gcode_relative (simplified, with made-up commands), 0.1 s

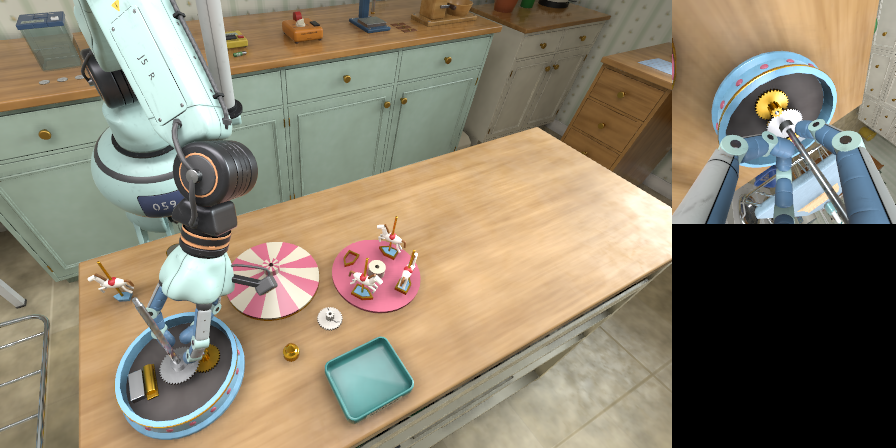R 547 -13 69, 27 -42 -87, 48 -72 49, 16, tips 0 3 132, 20 11 148, -20 11 148. Base. Camera 842 59 548, -62 33 -71, 45 89 3

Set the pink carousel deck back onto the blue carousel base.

G91 G1 X-3.9 Y7.1 Z1.7 A-0.3 B1.7 C3.6 S7.5
M100 (thumb) 0.0 -1.5 0.4
M100 (index) -1.8 -1.1 -0.3
M100 (middle) 1.8 -1.0 -0.3
